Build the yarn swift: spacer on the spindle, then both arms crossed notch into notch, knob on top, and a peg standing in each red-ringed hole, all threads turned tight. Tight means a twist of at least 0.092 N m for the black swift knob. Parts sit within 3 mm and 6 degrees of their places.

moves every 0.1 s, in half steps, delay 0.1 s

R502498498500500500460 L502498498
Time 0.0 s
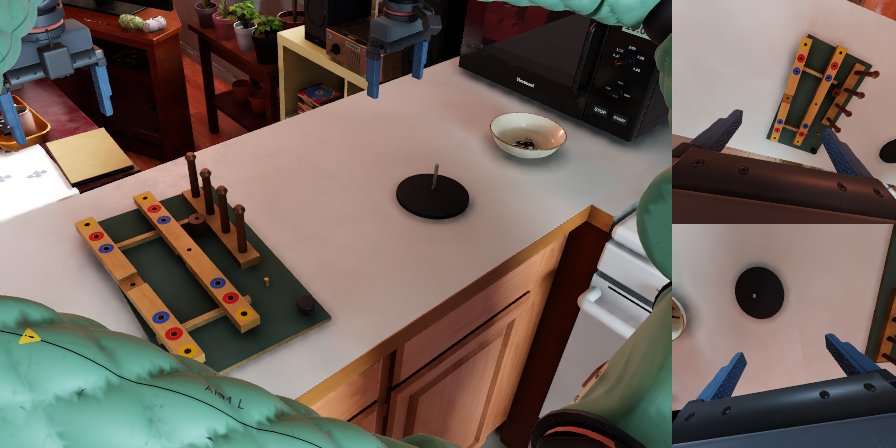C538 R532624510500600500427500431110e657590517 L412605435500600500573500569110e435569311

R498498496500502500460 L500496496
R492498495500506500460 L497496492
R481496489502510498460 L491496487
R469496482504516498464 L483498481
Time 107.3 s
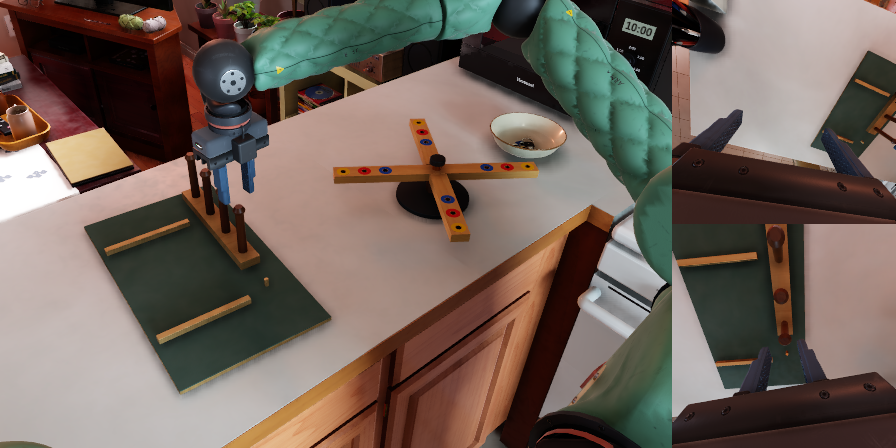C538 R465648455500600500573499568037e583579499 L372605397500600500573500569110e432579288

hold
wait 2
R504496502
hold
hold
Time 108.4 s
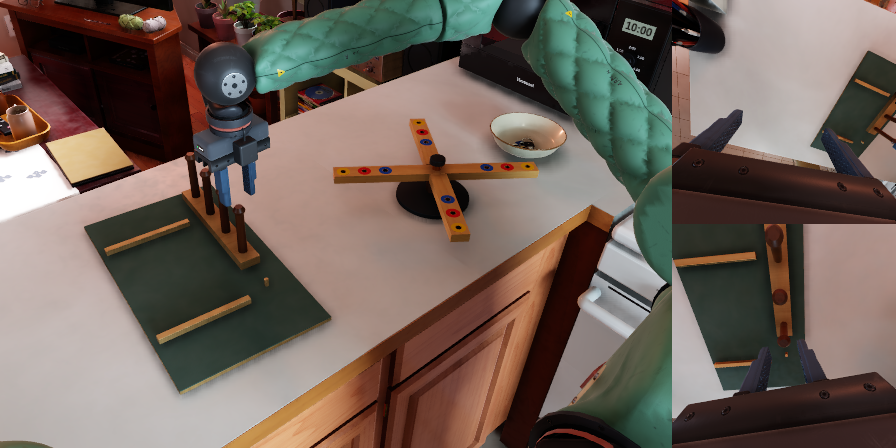C538 R465650455500600500573500568037e584581500 L373605397500600500573500569110e432579288

R504542502
R504538500
R504530500
R504516498
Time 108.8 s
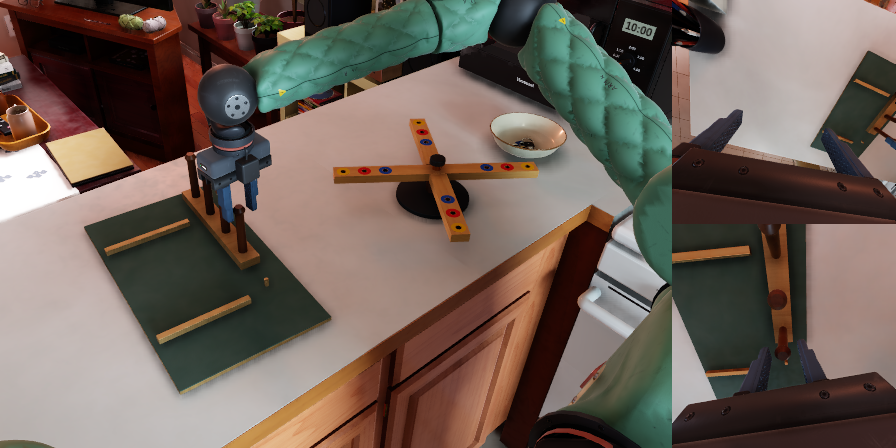C538 R465659455500600500573499568037e583584501 L372605397500600500573500569110e432579288

R504506498
hold
hold
R502498500498500500477
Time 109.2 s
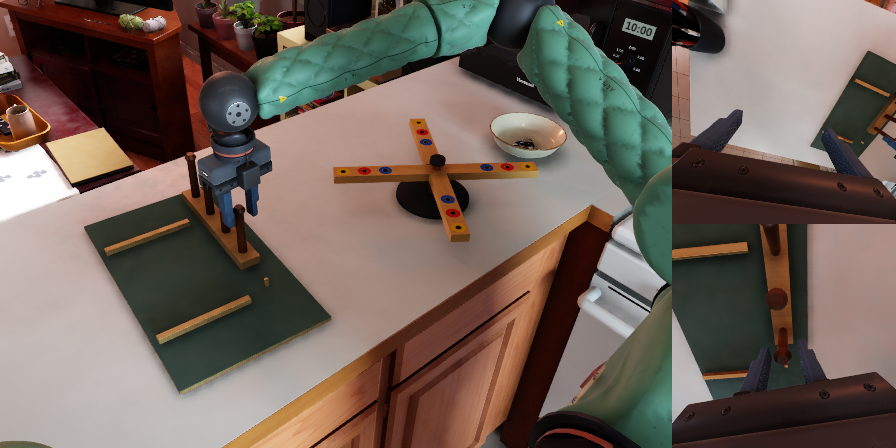C538 R465660455500600500573500568037e582585501 L373605397500600500573500569110e432579288

hold
hold
hold
hold
R504496500500500502492
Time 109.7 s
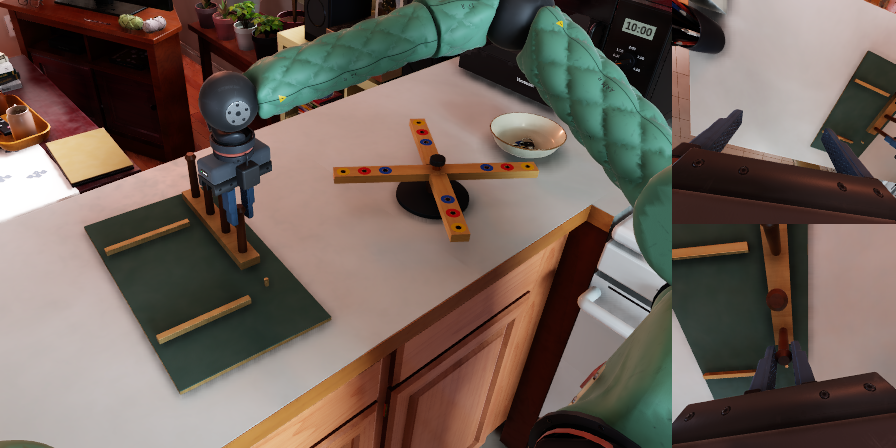C538 R465660455500600500573500568020e582585502 L373605397500600500573500569110e432579288

hold
hold
hold
R502492500
R502486500
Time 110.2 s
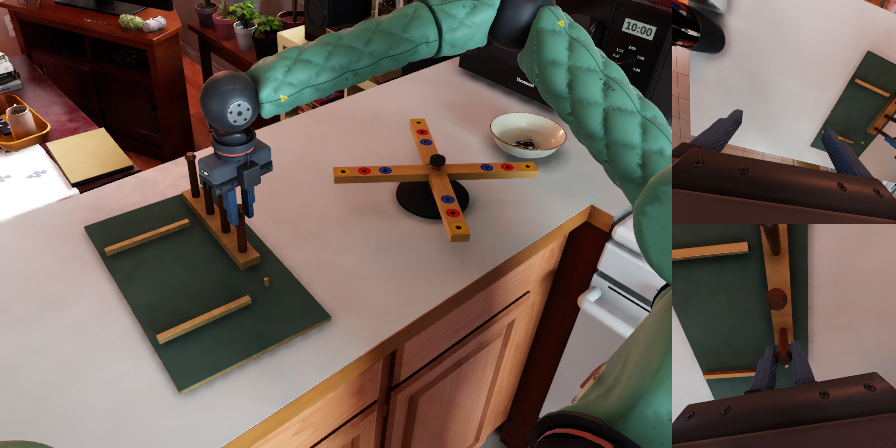C538 R465660455500600500573500568020e583585502 L373605397500600500573500569110e432579288

R504472500
R506458502
R514440505e503478490
R527426510e516472493
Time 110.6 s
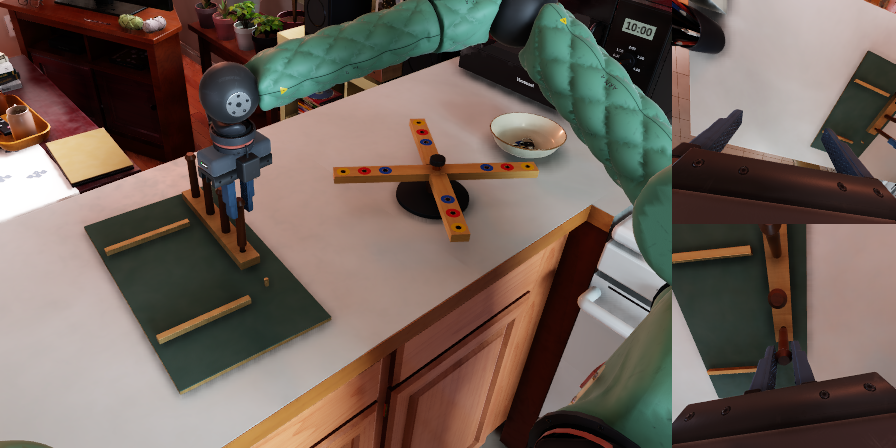C538 R466654455500600500573500568020e585581501 L372605397500600500573500569110e432579288

R545422517
R564426527500500500490
R581438534
R593448539
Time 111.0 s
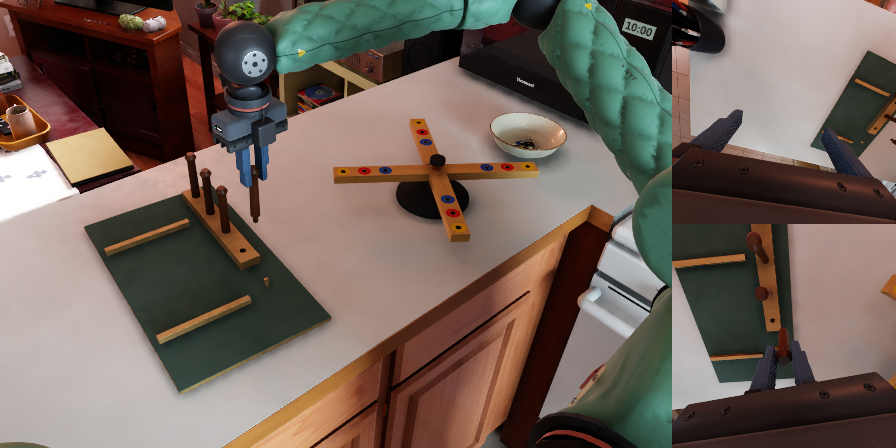C538 R476639460499600500573501568020e599575504 L373605397500600500573500569110e432579288

R597462541
R601470543e584502526
R603480543e588506524
R606484544e592512523
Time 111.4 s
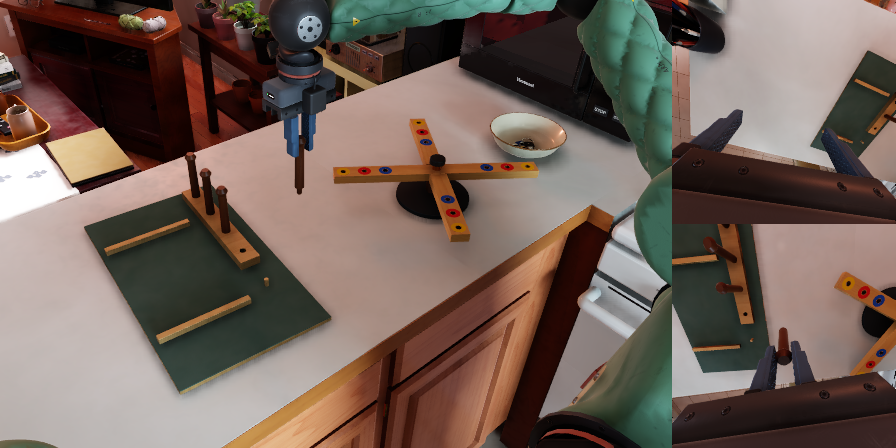C538 R499631469499600500573501568020e620574509 L373605397500600500573500569110e432579288

R603488543e590518522
R603490543500500498500
R607494544
R607496544
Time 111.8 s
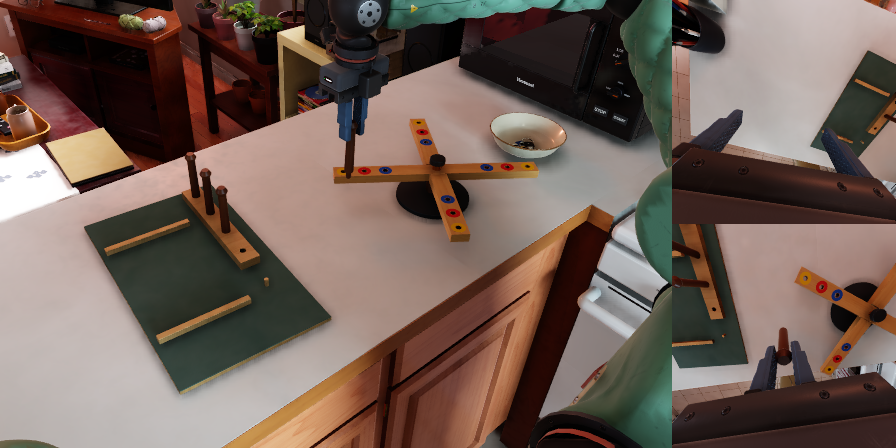C538 R520630478500600500573500568020e642578513 L373605397500600500573500569110e432579288

R606498544e597530509
R606498544
R606498544
R603498543
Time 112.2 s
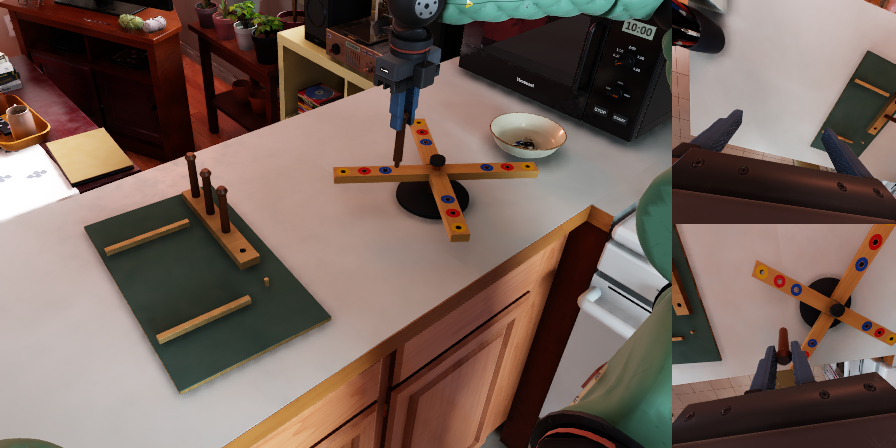C538 R539630486500600500573500568020e665585514 L373605397500600500573500569110e432580288

R606500544e596544495
R604502545e593542489
R606504544e593546485
R603506543e589550484
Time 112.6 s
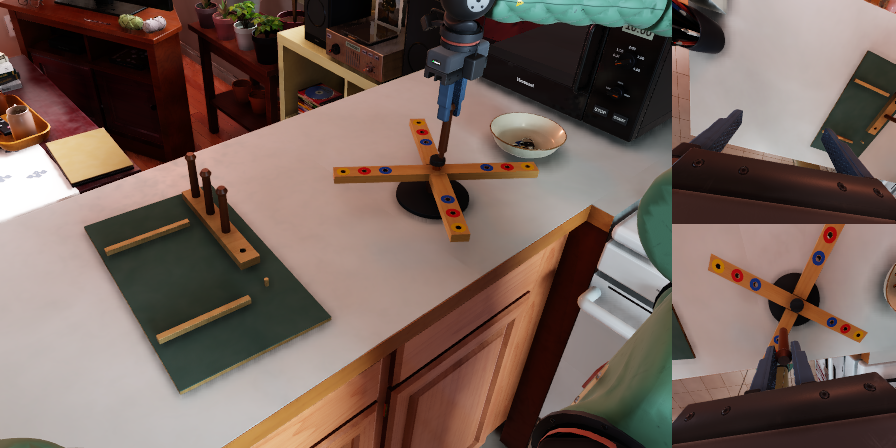C538 R563631497500600500573500568020e688595511 L373605397500600500573500569110e432580288

R603508543
R597512541
R589520536
R576524531
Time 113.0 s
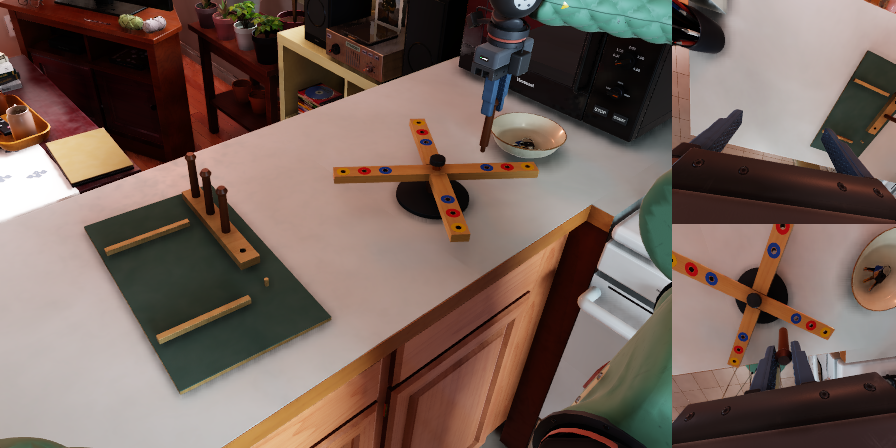C538 R581633504500600500573500568020e707607506 L373605397500600500573500569110e432580288

R556524522
R537522513
R519516507
R506510502
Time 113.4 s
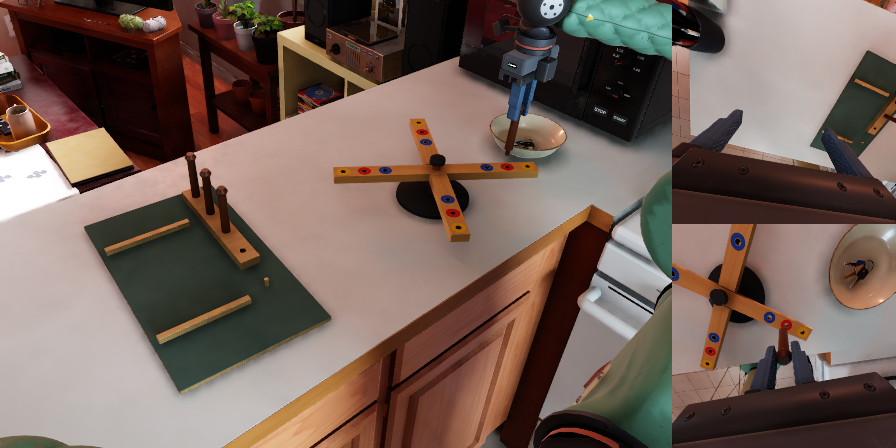C538 R592639509500600500573500568020e715615503 L373604397500600500573500569110e431580288

R502504498
hold
hold
hold
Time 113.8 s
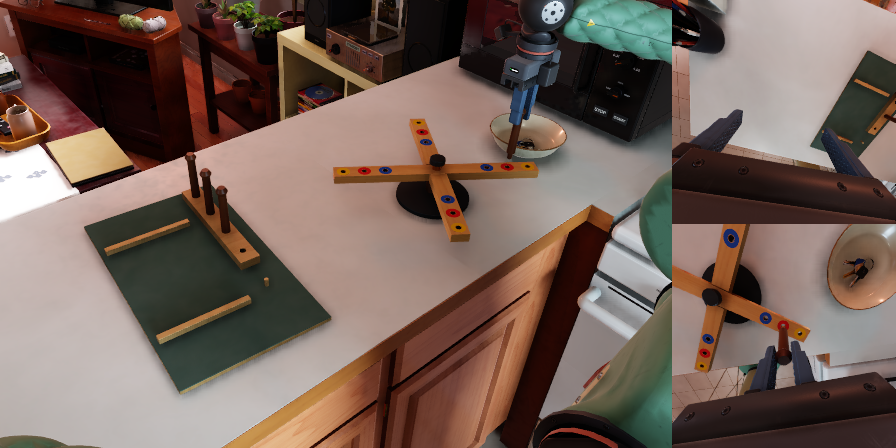C538 R592640509500600500573500568020e715615502 L373605397500600500573500569110e431580288

hold
hold
hold
R498498496
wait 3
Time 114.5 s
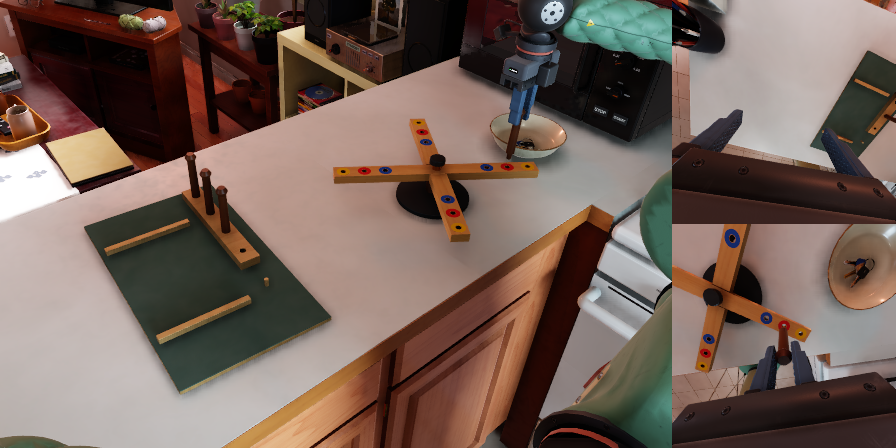C538 R592640509500600500573500568020e715615503 L373605397500600500573500569110e432580288

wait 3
R500504498502500500500
R502512498502500498500
R502516498
R502514498e494494502
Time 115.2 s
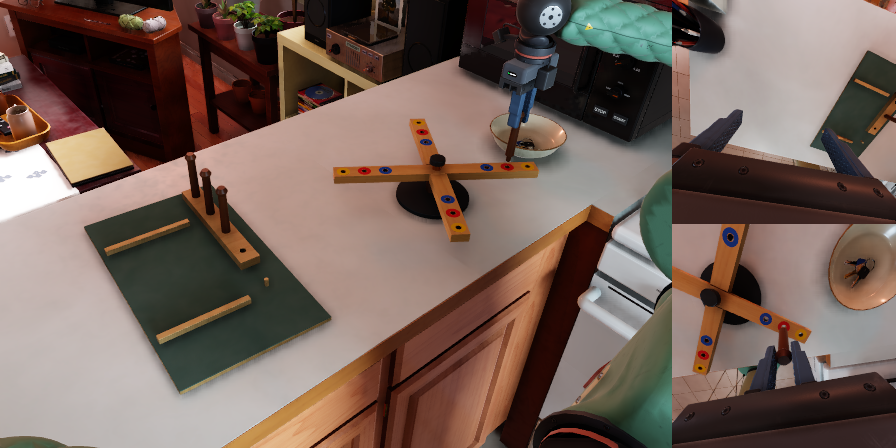C538 R592642509501600500573499568020e715615503 L373605397500600500573500569110e431580288

R502512498
R502508498
R502510498
R502514498
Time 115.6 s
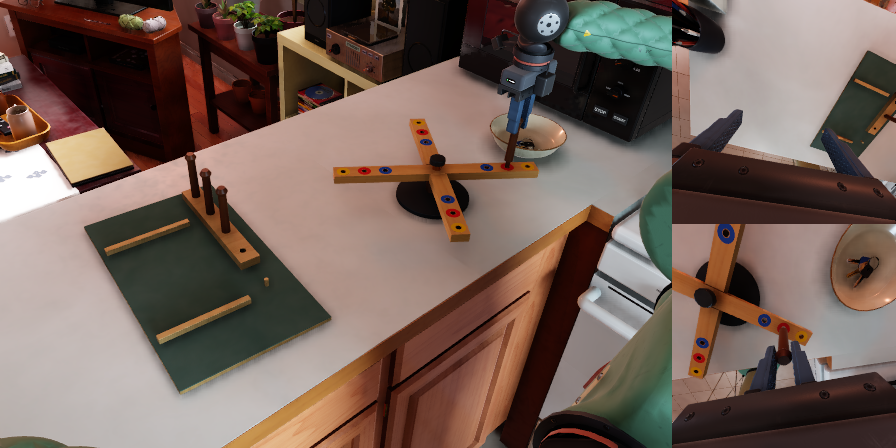C538 R592645509501600500573499568020e715616502 L373605397500600500573500569110e432580288

R502522498
R502528498
R502526498
R500522498
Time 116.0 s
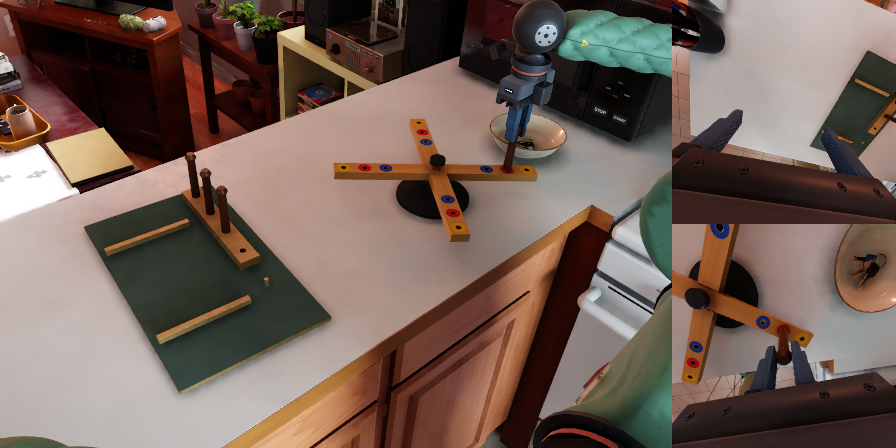C538 R592651509501600501573499568020e716618502 L373605397500600500573500569110e432580288

R500512498
hold
hold
hold
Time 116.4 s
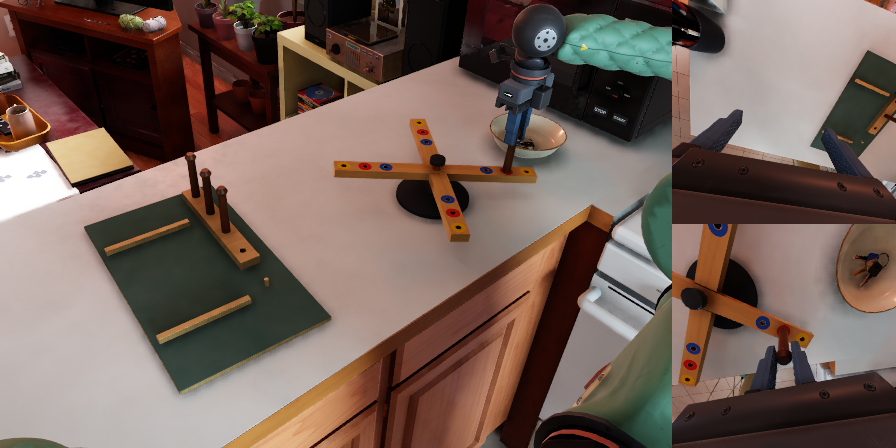C538 R592651509501600501573498568020e716618502 L373605397500600500573500569110e431580289

R502502500
R502492498
R502486498
R502482498
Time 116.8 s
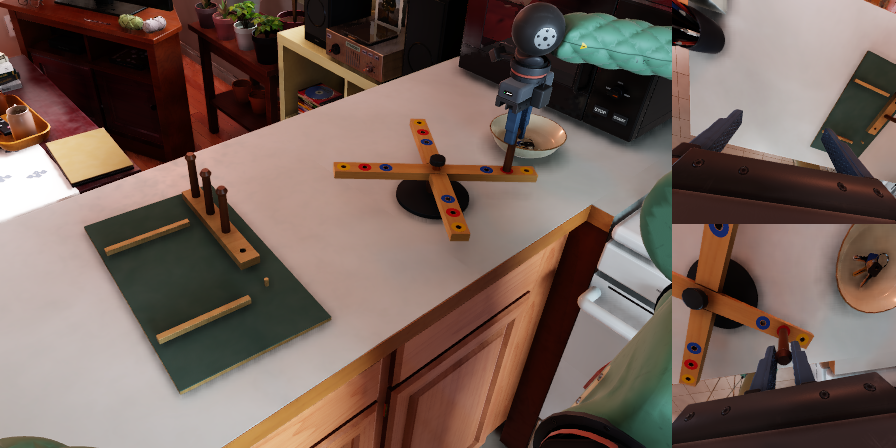C538 R592650509501600500573499568020e716617502 L373605397500600500573500569110e431580288

R502486498
R502490498500500500516
hold
hold
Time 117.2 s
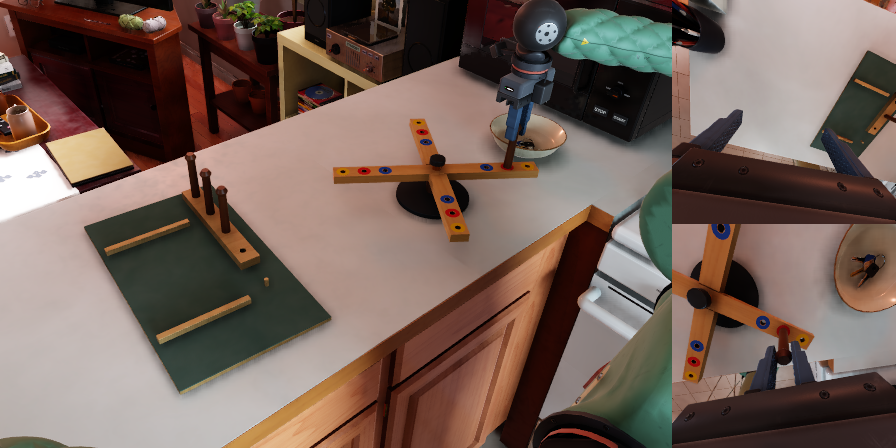C538 R592648509501600500573499568036e716617502 L373604397500600500573500569110e432580288

hold
hold
hold
hold
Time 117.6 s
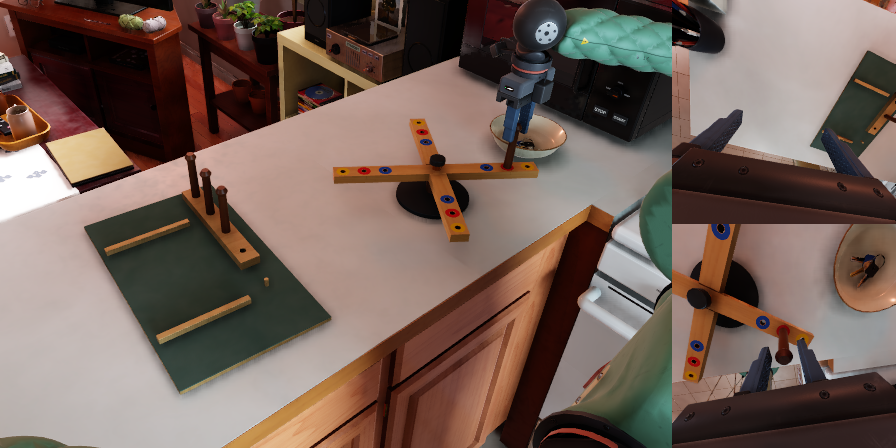C538 R592648509501600500573499568036e716617502 L373605397500600500573500569110e432580288

hold
hold
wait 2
R502490498
R500478498
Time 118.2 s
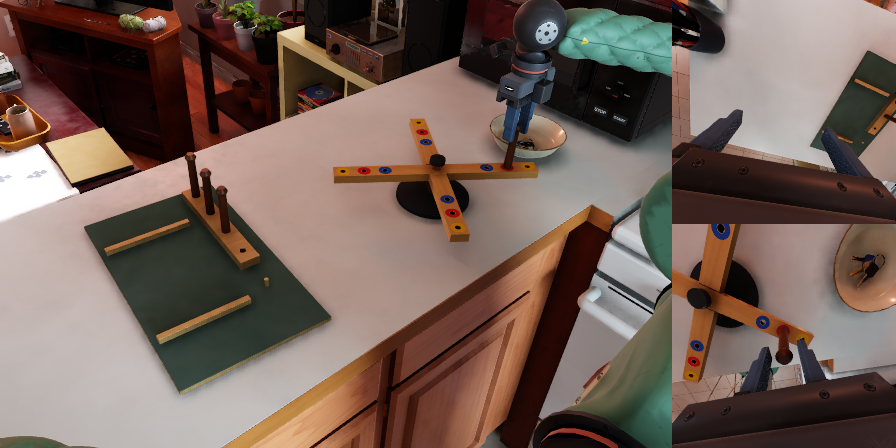C538 R592648509501600500573499568036e716617502 L373605397500600500573500569110e432580288

R498458496
R490446495e475468510
R461450485e451450520
R428462475
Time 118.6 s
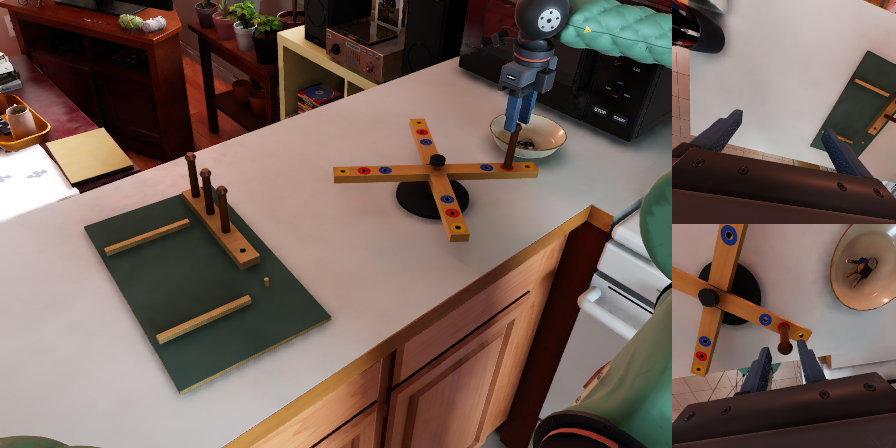C538 R590640509501600500573499568036e711611504 L373604397500600500573500569110e432580288

R403474467
R393482466
R393488466e390440532
R397492465e392444526
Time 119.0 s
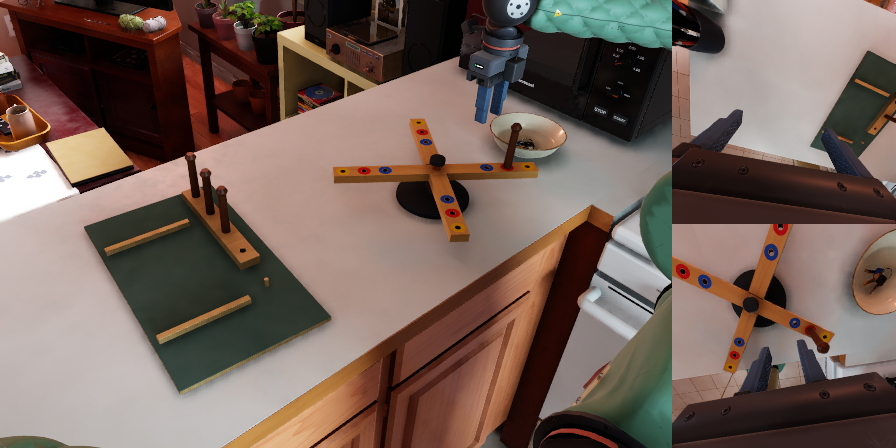C538 R567635502502600500573499568036e692599511 L372605397500600500573500568110e431580288

R397492463e385446522
R397494465e385456520
R395496467500500502500e383462517
R393498466e379468513
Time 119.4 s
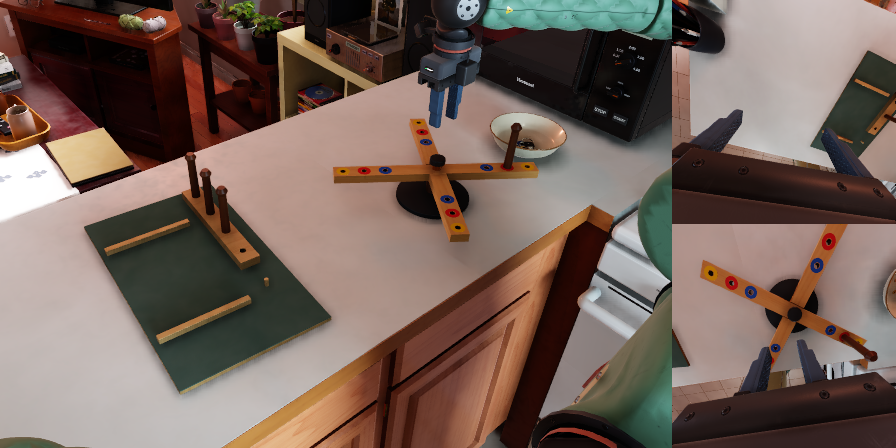C538 R548634496502600500573499568036e669588514 L373605397500600500573500569110e432579288

R397496467e384472506
R397496465e380474503
R399498467e382478499
R399498467e383482494
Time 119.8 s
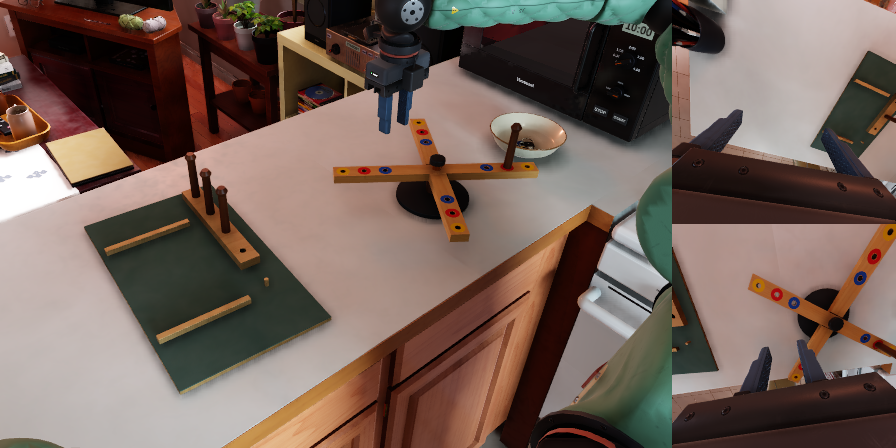C538 R522634488502600500573499568036e646582515 L372605397500600500573500569110e432579288

R400498469e383488490
R399498467500500502500e383492486
R397500467e380494483
R397500467e382500480
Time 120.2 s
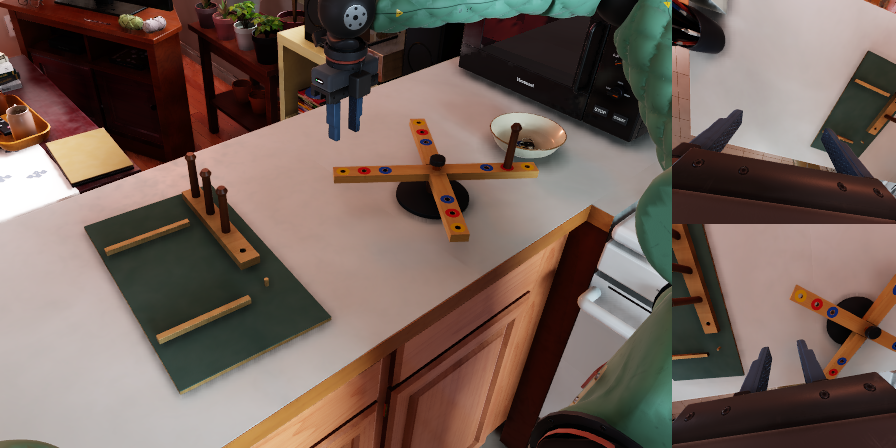C538 R500635481501600500573499568036e623578512 L372605397500600500573500569110e432580288

R399502467e384504476
R399506467e384508472
R400508469e385510468
R399512467e385514464
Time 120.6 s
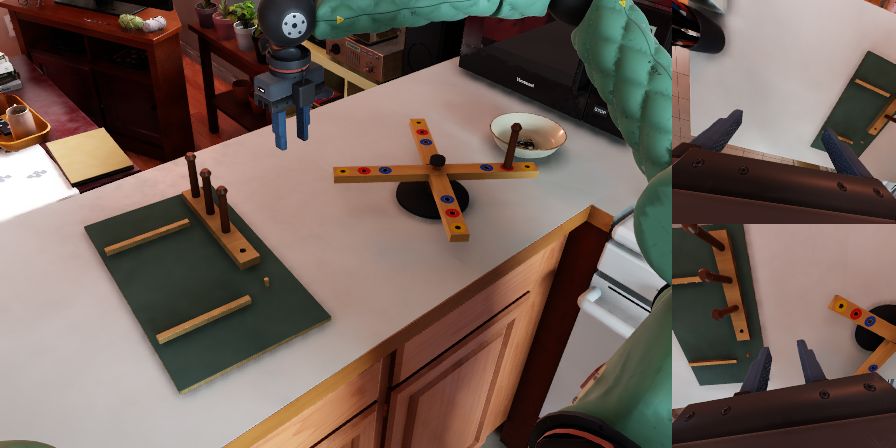C538 R478636475501600500573499568036e601578506 L372605397500600500573500569110e432579288

R403518469500500502500e389522464
R410524470e397528465
R428532477e414534472
R451536484e434532479
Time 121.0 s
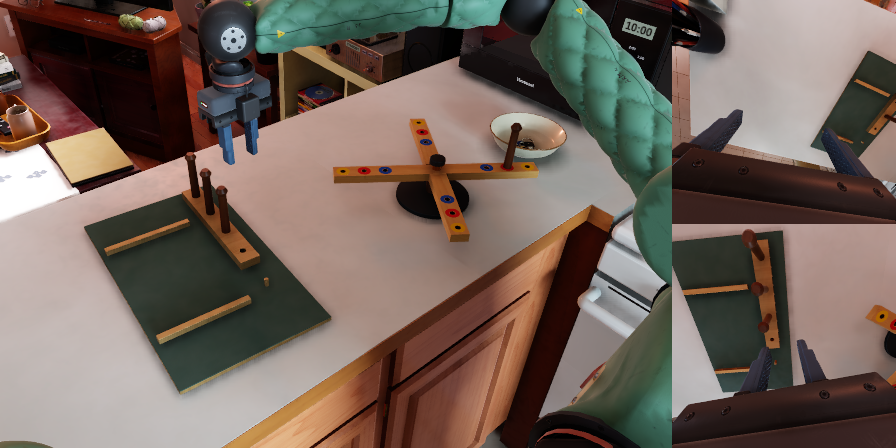C538 R460641469501600500573499568036e582581499 L372605397500600500573500569110e432579288

R477530494
R494522498500500502500
R502510500
hold
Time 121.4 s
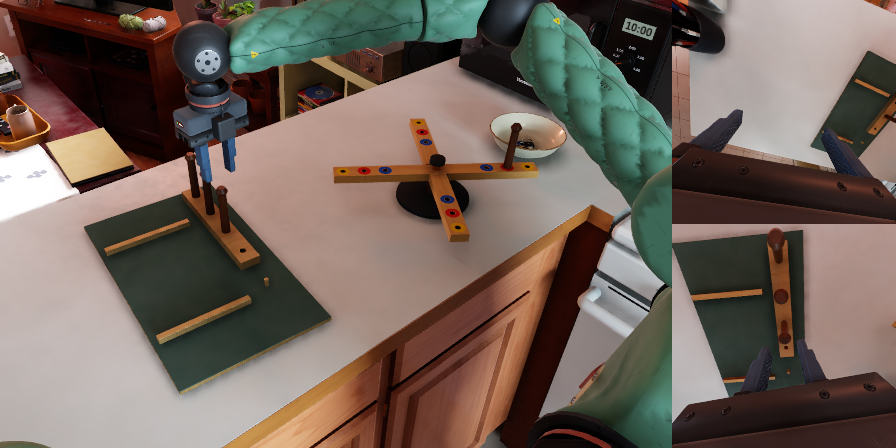C538 R455647468501600500573500568036e579583499 L373605397500600500573500569110e432579288

hold
hold
hold
hold
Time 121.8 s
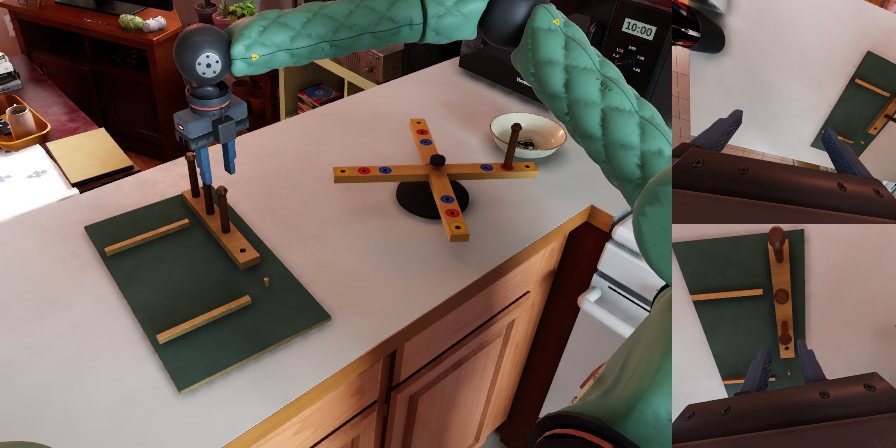C538 R455647468500600500573500568036e579583499 L372605397500600500573500569110e432579288

hold
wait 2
R506496502
hold
hold
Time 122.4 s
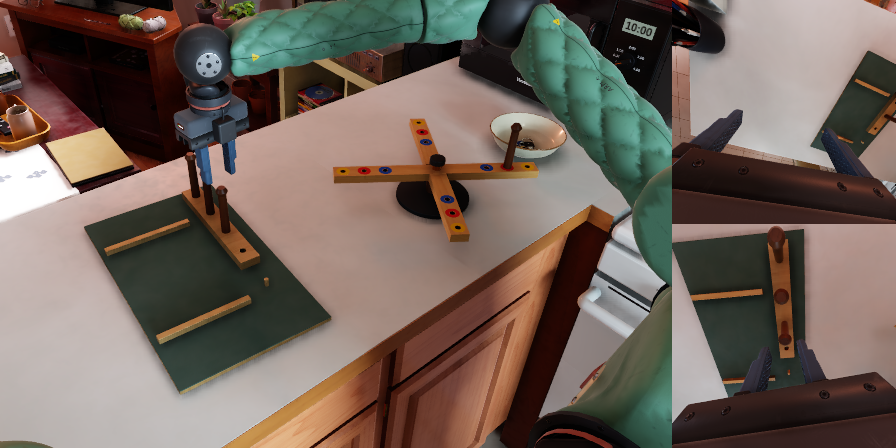C538 R456647468500600500573500568036e579583499 L372605397500600500573500569110e432579288

hold
R504504500
R504512500
R506526502
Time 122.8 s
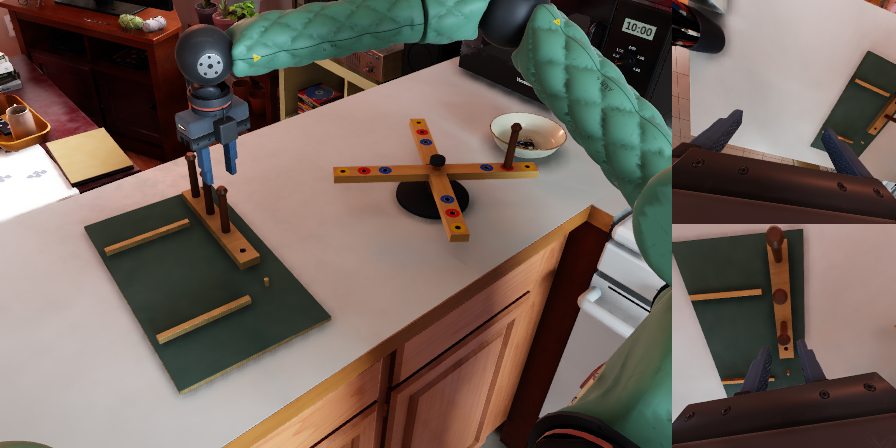C538 R456649468500600500573500568036e579584499 L373605397500600500573500569110e432579288

R506536502
R504542502
R504540500
R504530500
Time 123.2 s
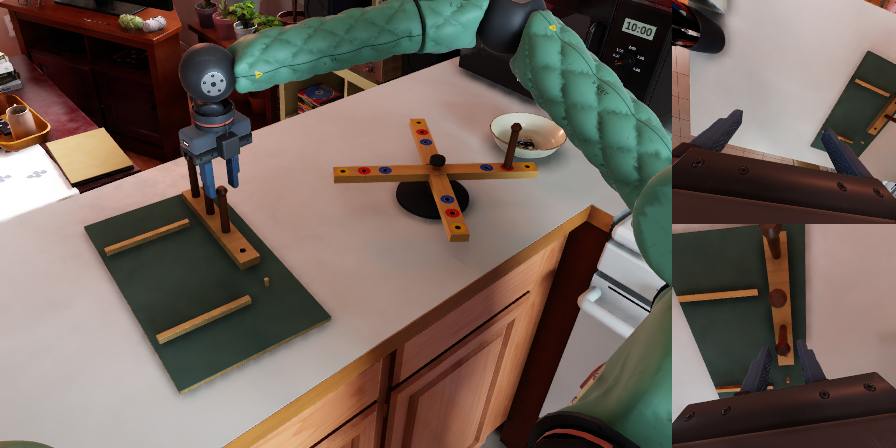C538 R456657469500600500573500568036e579588501 L372605397500600500573500569110e432579288

R504518500
hold
hold
R502496500500500500478
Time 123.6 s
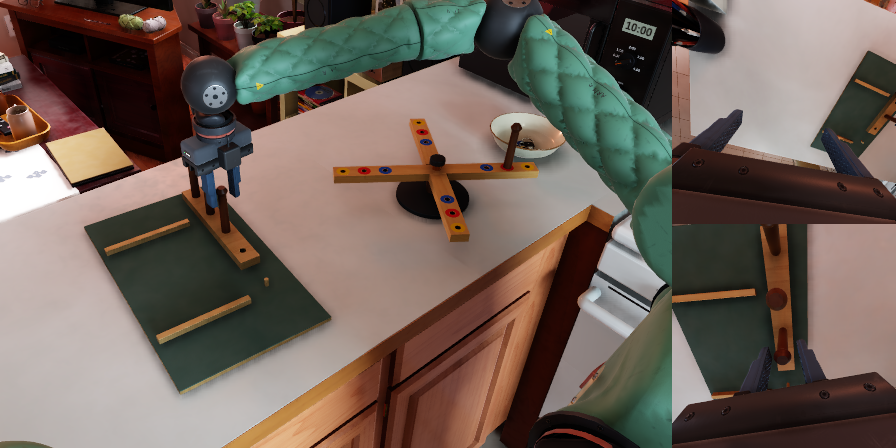C538 R456660469500600500573500568036e579589501 L373605397500600500573500569110e432579288

R502498500
hold
hold
hold
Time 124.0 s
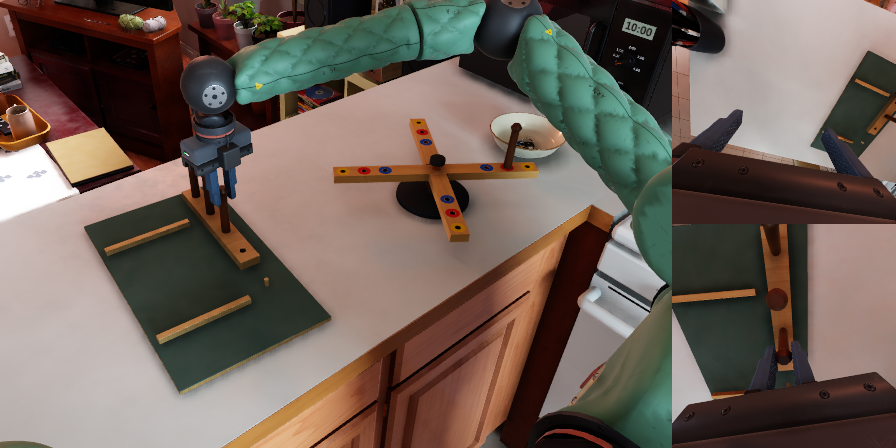C538 R456660469501600500573500568020e578589501 L373605397500600500573500569110e432579288

hold
R504496500500500502492
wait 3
R502494500
R502488500
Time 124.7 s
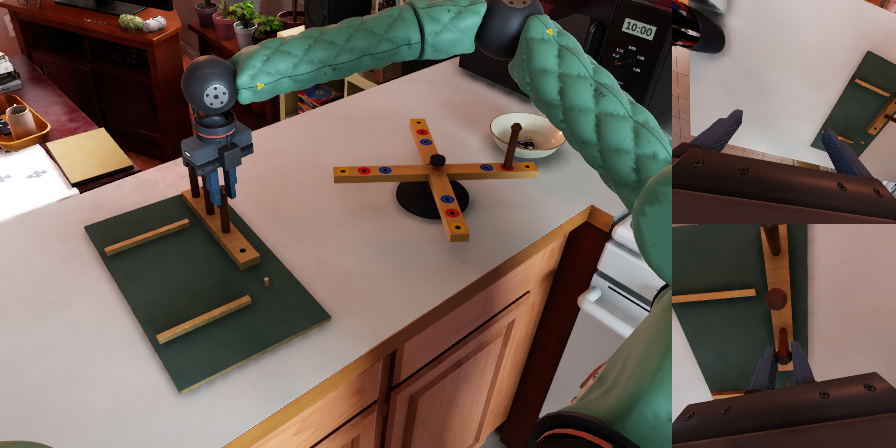C538 R456660469500600500573500568020e579589501 L372605397500600500573500569110e432579288

R504474500
R506458500
R512440505
R521428515e508478493
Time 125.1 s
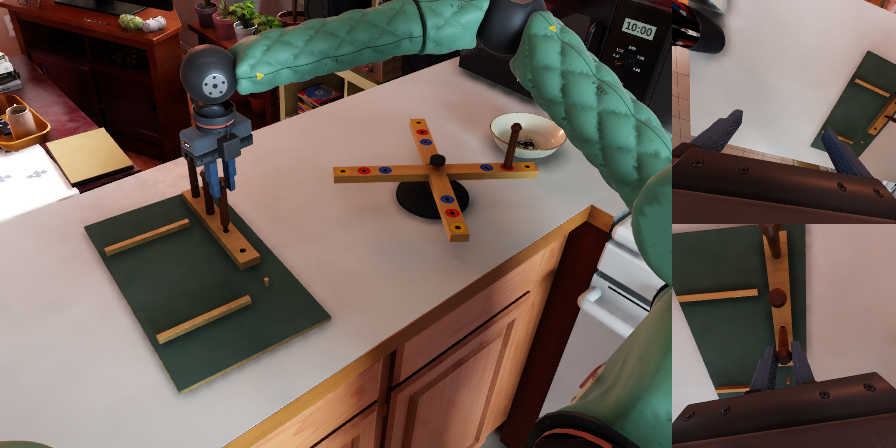C538 R457653469500600500573500568020e580586501 L372605397500600500573500569110e432579288

R538422527e524472500
R553424538500500498490
R568436547
R576450557
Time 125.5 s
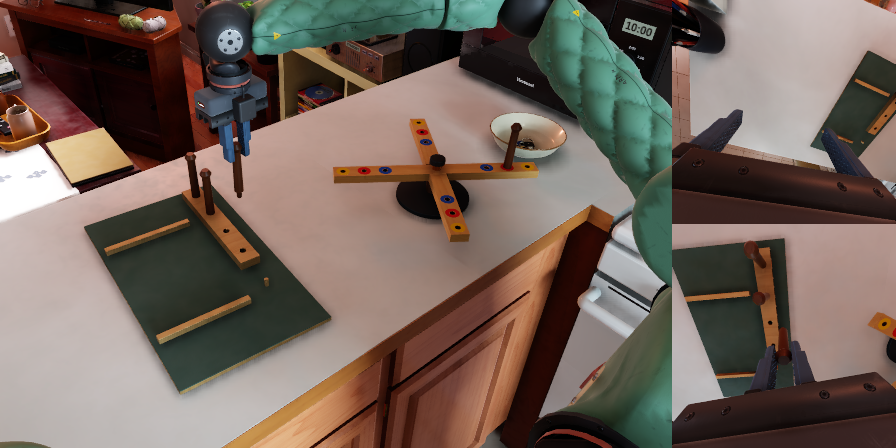C538 R468637478500600500573500568020e591579503 L373605397500600500573500569110e432579288

R583460562
R587468564
R589476564500500500500
R589482566e574508525
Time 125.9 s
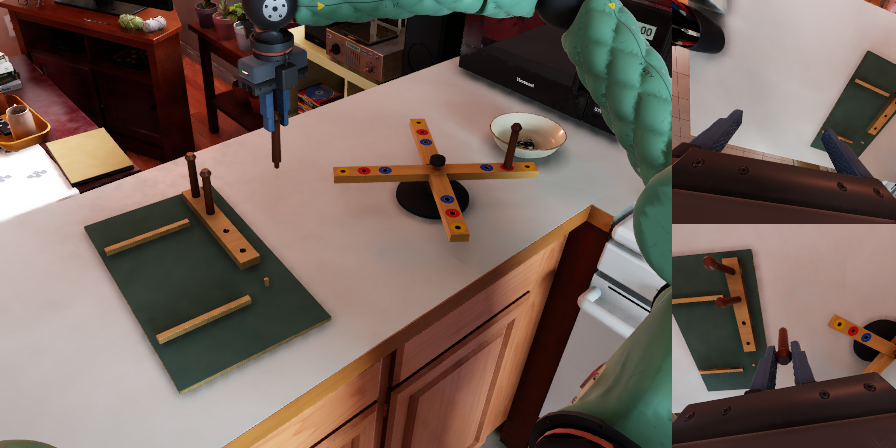C538 R483631489500600500573500568020e610579509 L373605397500600500573500569110e432579288

R589488566e574510523
R589490566e574516521
R587494566e572522521
R589496566e574524519
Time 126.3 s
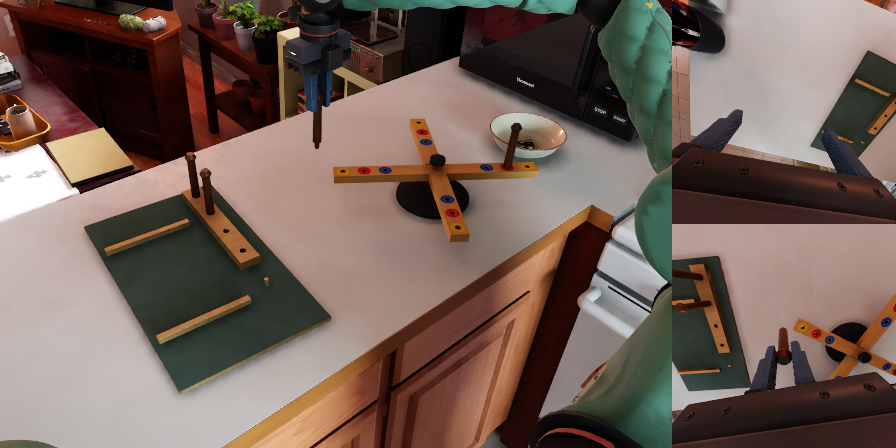C538 R502630503500600500573500568020e629581514 L373605397500600500573500569110e432580288

R589498566e573526517
R591500566e571526513
R589500566e569526511
R589500566e567524507
